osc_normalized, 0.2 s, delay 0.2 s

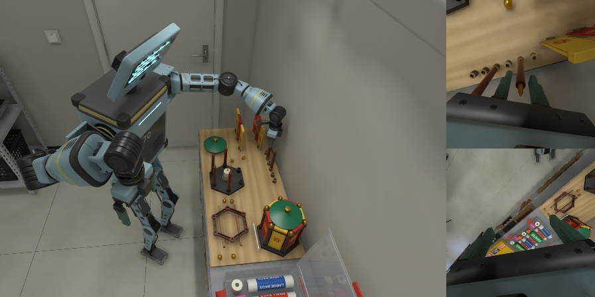R 378 -453 593, 0 0 -100, 0 100 0, 110. L 585 402 147, 0 0 -100, 1 100 0, 34. Base. Camera 733 -779 1273, -24 65 -72, 92 39 4

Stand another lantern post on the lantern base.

[0.000, 0.000, 0.000, 0.000, 0.000, 0.000, -1.00, -0.001, 0.000, 0.000, 0.008, -0.011, 0.000, 1.00, 0.000, 0.000, 0.000]
